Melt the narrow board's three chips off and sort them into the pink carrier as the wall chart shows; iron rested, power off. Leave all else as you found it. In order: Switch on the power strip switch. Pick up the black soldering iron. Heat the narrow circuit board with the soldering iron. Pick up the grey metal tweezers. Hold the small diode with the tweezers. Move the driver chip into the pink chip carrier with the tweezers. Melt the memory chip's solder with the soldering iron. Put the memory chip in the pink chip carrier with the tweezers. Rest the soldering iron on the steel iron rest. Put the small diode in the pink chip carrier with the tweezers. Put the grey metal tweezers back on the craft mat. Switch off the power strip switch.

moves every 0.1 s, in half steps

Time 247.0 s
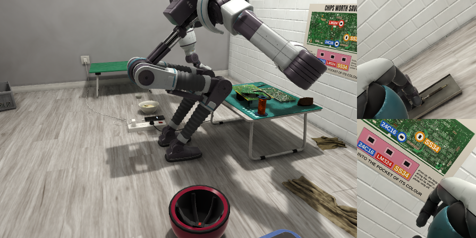C524 R679600626541591510588458522007t524539633i526578635m509554593e615562500 L555661822509599511409513460041t518472653i530412655m506411655e498500806

L427502418501500496500e512488502
L427500418e508498500
L427502418499500497500
L428500417499500497500
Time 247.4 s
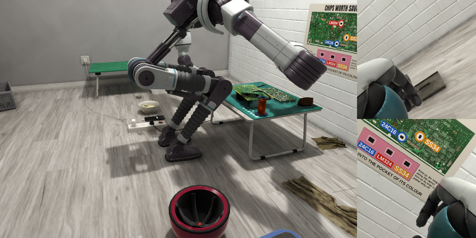C524 R679601626541591510588458522007t524539633i526578635m509554593e615562500 L541660805512599511410515460041t518472653i530412655m506411655e499499806

L426502416501500498500
L428502417501498496500
L428502417
L427502418499500497500
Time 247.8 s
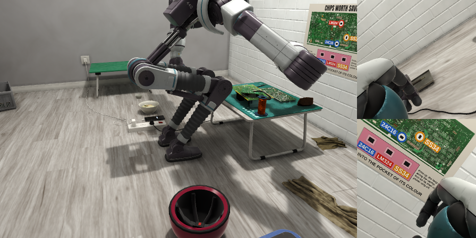C524 R679600626541591510588458522007t524539633i526578635m509554593e615562500 L526659787514598512411518459041t518472653i530412655m506411655e495503806

L425502418499500497500
L428502417501500496500
L428502417501500496500
L426502416
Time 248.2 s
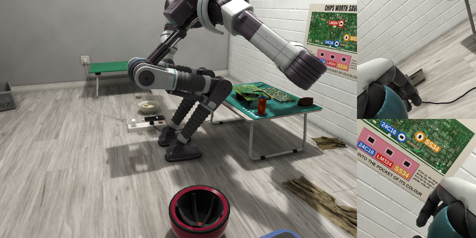C524 R679600626541591510588458522007t524539633i526578635m509554593e615562500 L511659770517598512411520459041t518472653i530412655m506411655e487510804

L427500418499500497500
L427500418499498496500
L428500417
L428502417501500496500e429544467
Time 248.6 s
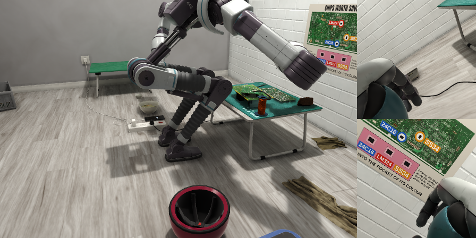C524 R679600626541591510588458522007t524539633i526578635m509554593e615562500 L496658753519597512412523458041t518472653i530412655m506411655e476519800

L428500417
L425500418499500497500
L429500419499500496500
L429500419499500496500
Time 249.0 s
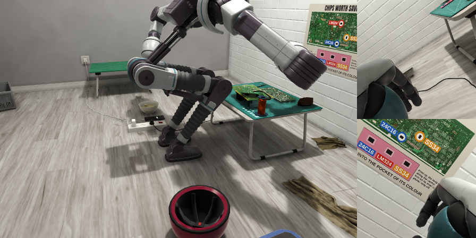C524 R679601626541591510588458522007t524539633i526578635m509554593e615562500 L481658736522597513413525458041t518472653i530412655m506411655e461527792

L430498417
L428498417499498497500
L427498418499498496500
L427498418499500496500
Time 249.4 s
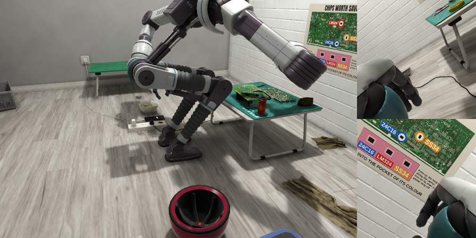C524 R679600626541591510588458522007t524539633i526578635m509554593e615562500 L466657719524596513414528457041t518472653i530412655m506411655e447534781

L431498420501500496500
L435500425
L444500436501500498500
L460500454
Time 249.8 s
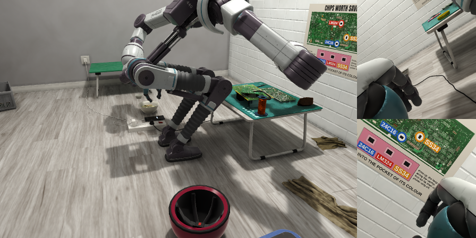C524 R679600626541591510588458522007t524539633i526578635m509554593e615562500 L453657704527595514415531457041t518472653i530412655m506411655e435539768

L477500474498500499500
L491500489
L497500497
hold
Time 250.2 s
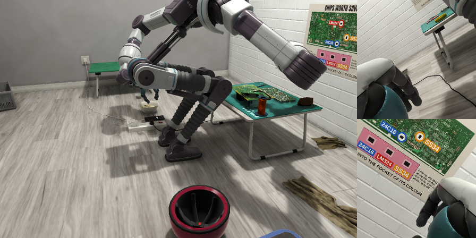C524 R679600626541591510588458522007t524539633i526578635m509554593e615562500 L450657700527595514415531457041t518472653i530412655m506411655e433540765

hold
Lt504498501i500496500
Lt533483499i501473499m500487503
Lt559460486i503444490m500457504
Lt563437465i506424471m500419486
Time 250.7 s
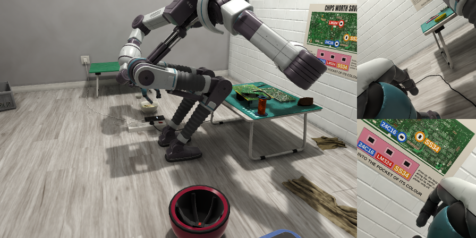C524 R679600626541591510588458522007t524539633i526578635m509554593e615562500 L450657700527595514415530457051t563450649i532373652m506384660e433540765

Lt535425448i506444473m501419472
Lt496433448i504470479m501444469
Lt488461468i502489490
Lt490486489i500495495m500498499
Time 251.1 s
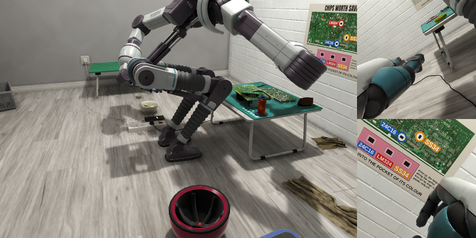C524 R679600626541591510588458522007t524539633i526578635m509554593e615562500 L450657700527595514415530457035t578376593i537328625m506314629e433540765

Lt499506505i493520517m499520515
Lt493523515i488561533m499586523
Lt480540515i489598530m501622483
Lt465552505i495586513m503604448
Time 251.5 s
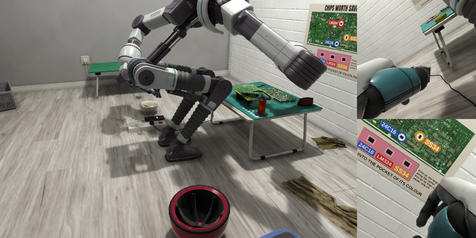C524 R679600626541591510588458522007t524539633i526578635m509554593e615562500 L450657700527595514415530457000t565403609i524400659m506420640e433540765

Lt463548493i501559497m503550442
Li502524495
Lt484517495i501509498m500501491
Lt494503497
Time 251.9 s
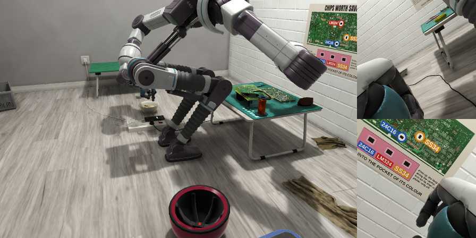C524 R679600626541591510588458522007t524539633i526578635m509554593e615562500 L450657700527595514415530457000t532444601i526438654m508445594e433540765

L502506501t498502499i500503499m500500499
L508518502499498502500t498501499i500502499
L515536507498496506500i500502499
L522556511495496509500i500501500
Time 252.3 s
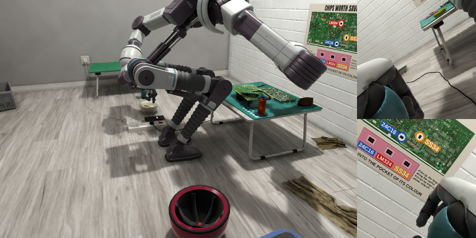C524 R679600626541591510588458522007t524539633i526578635m509554593e615562500 L452662701525596513415528455000t530445600i526440653m508445593e433541765

L529574513494496511500i500502500
L535586515491494514500i500501500e515534500
L535588515491494514500e517540499
L533584515493494515500
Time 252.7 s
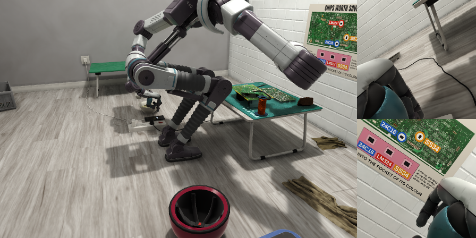C524 R679600626541591510588458522007t524539633i526578635m509554593e615562500 L458680704516598509415518451000t530445600i526440654m508445593e435548764

L526570510494496513500
L520548508495498509500i500501500
L513528506496498505500
hold
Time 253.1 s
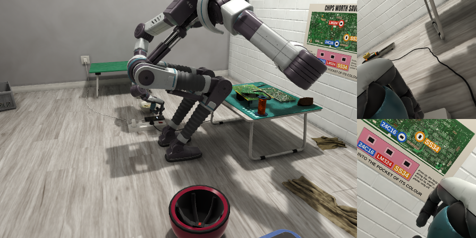C524 R679600626541591510588458522007t524539633i526578635m509554593e615562500 L462690705511599506415512449000t530446600i526440654m508445593e436553763

L500502500499500502500
hold
L500500500
L499504502
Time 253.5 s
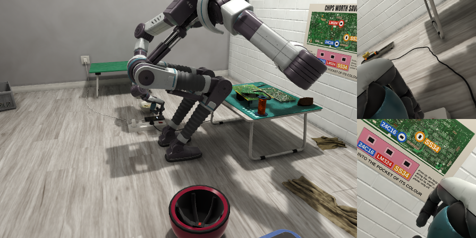C524 R679600626541591510588458522007t524539633i526578635m509554593e615562500 L462690705510599506415512449000t530446600i526440654m508445593e437553763

L497510503
L492518504
L492526506
L494530505
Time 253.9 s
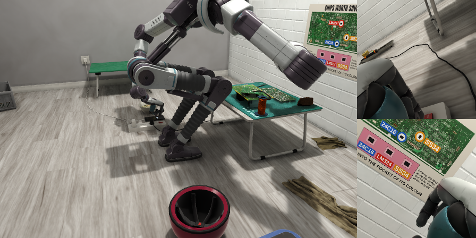C524 R679600626541591510588458522007t524539633i526578635m509554593e615562500 L461694706510599506415512449000t530446600i526440654m508445593e436555762

L497526503
L498518499
hold
hold
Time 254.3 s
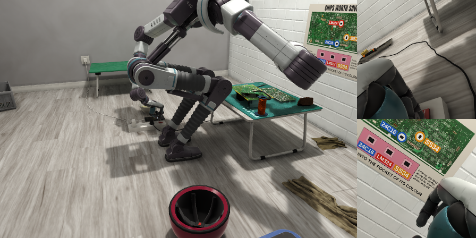C524 R679600626541591510588458522007t524539633i526578635m509554593e615562500 L460697706510599506415512449000t530446600i526440654m508445593e436557760

hold
L500502500
L500506500
L500508500
L498508499
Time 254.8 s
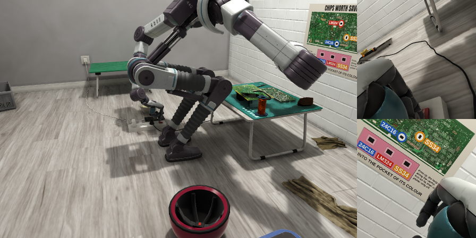C524 R679600626541591510588458522007t524539633i526578635m509554593e615562500 L460698706510599506415512449000t530446600i526440654m508445593e436557759

L497510501
L497510501
L499510502
L500500500
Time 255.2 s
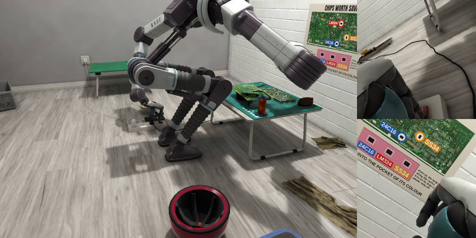C524 R679600626541591510588458522007t524539633i526578635m509554593e615562500 L460699706510599506415512449000t530446600i526441653m508445593e435558759

hold
hold
hold
hold
hold
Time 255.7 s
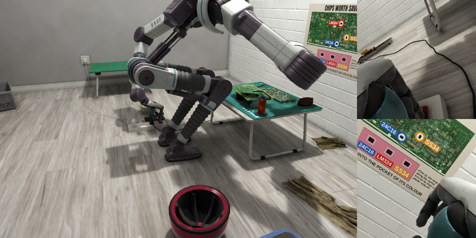C524 R679600626541591510588458522007t524539633i526578635m509554593e615562500 L460699706510599506415512449000t530446600i526440654m508445593e435558759

L502480501
L502458501
L500436500
L499432496
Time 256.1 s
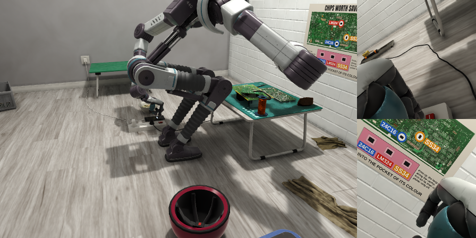C524 R679600626541591510588458522007t524539633i526578635m509554593e615562500 L460689706509599506415511449000t530446600i526440654m508445593e436553762

L499454497
L500482500
hold
hold
L503488503501500498500
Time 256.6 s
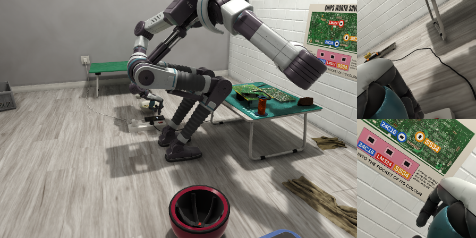C524 R679600626541591510588458522007t524539633i526578635m509554593e615562500 L460685706510599506415512449000t530446600i526440654m508445593e436549765

L506472506502502494500
L513452511504502493500
L519434514505504491500
L521418519506504487500
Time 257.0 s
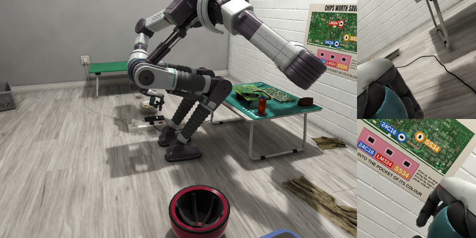C524 R679600626541591510588458522007t524539633i526578635m509554593e615562500 L463676708514599508415516451000t530446600i526440654m508445593e438544769

L523410522507504485500e529462543
L524406522509504486500e529460541
L524408522509506486500
L521412519507506485500
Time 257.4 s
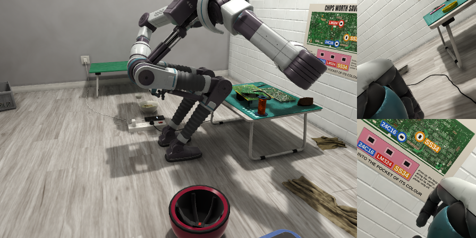C524 R679600626541591510588458522007t524539633i526578635m509554593e615562500 L468656713523596513415526455000t530446600i526440654m508445593e444535778

L519424519507504485500
L517442514506502489500
L510462509504502493500
L505480504
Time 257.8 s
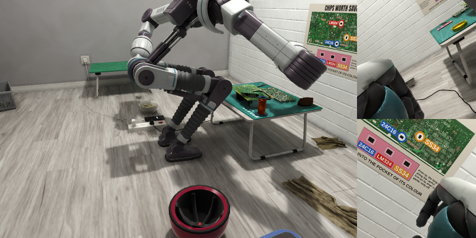C524 R679600626541591510588458522007t524539633i526578635m509554593e615562500 L471644716530594515416534457000t530446600i526440654m508445593e449529783

hold
hold
hold
hold
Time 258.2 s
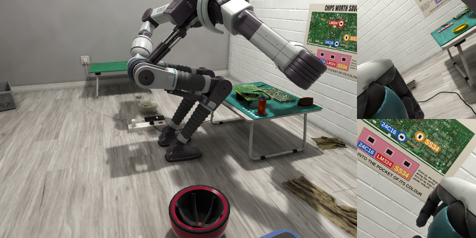C524 R679600626541591510588458522007t524539633i526578635m509554593e615562500 L472643716531594516416534458000t530446600i526440654m508445593e449529783

hold
hold
hold
hold
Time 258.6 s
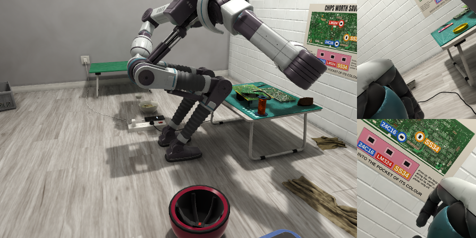C524 R679600626541591510588458522007t524539633i526578635m509554593e615562500 L472643716531594516416535458000t530446600i526440654m508445593e449529783

hold
hold
hold
hold
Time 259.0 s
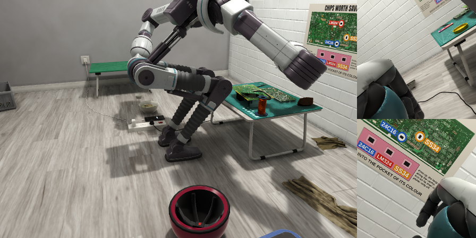C524 R679600626541591510588458522007t524539633i526578635m509554593e615562500 L472643716531594516416535458000t530446600i526440654m508445593e449529783

done
